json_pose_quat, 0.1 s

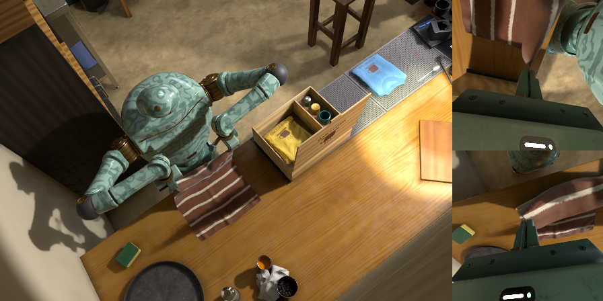R 336 -156 193, 1 1 -100, 6 100 1, 2. L 338 139 176, 1 0 -100, -100 0 -1, 2. Base. Camera 1050 -140 1650, -43 15 -89, 59 79 -15
{"right": {"position": [0.336, -0.156, 0.193], "rotation": [0.003, 0.031, 1.000, 0.007], "gripper": 0.002}, "left": {"position": [0.338, 0.139, 0.176], "rotation": [0.003, -0.706, 0.708, -0.002], "gripper": 0.002}, "base": [0.000, 0.000, 0.000]}

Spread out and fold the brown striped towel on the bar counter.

{"right": {"position": [0.356, -0.162, 0.186], "rotation": [-0.001, 0.036, 0.999, 0.002], "gripper": 0.000}, "left": {"position": [0.356, 0.133, 0.168], "rotation": [0.003, -0.706, 0.708, -0.001], "gripper": 0.000}}
